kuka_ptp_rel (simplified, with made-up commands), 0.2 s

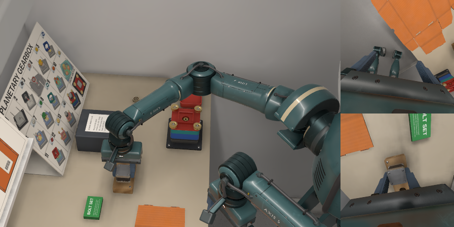R joints 72 68 -70 82 -97 92 -41, 474 -467 56, -1 0 -100, 80 -60 0, 42. L joints 113 1 -88 79 112 -96 79, 410 -74 246, 0 0 -100, 0 -100 0, 110. Torso joints 317. Base. Camera 877 372 1268, -39 -58 -72, -84 54 2

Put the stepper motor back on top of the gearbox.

R: PTP_REL {A1 1.27, A2 3.95, A3 1.44, A4 4.42, A5 1.60, A6 2.86, A7 0.58}
R: GRIP(30.2)
L: PTP_REL {A1 0.02, A2 -0.10, A3 0.00, A4 -0.06, A5 0.01, A6 -0.02, A7 0.03}
